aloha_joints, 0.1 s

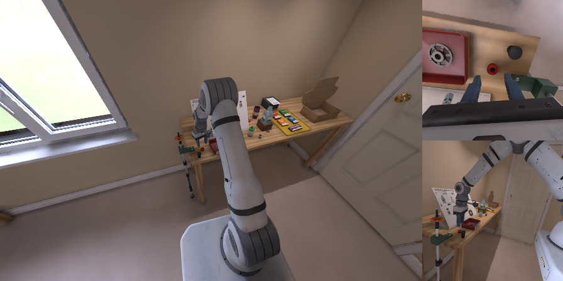R joints -4 44 94 0 41 -16, 641 40 69, 1 1 -100, -33 94 0, 44. Torso joints 466. Camera 3 131 749, 68 -16 -71, -23 -97 0
[-0.067, 0.776, 1.643, 0.007, 0.715, -0.275, 0.40, 0.466]

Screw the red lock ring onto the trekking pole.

[-0.067, 0.794, 1.640, 0.007, 0.701, -0.275, 0.40, 0.466]
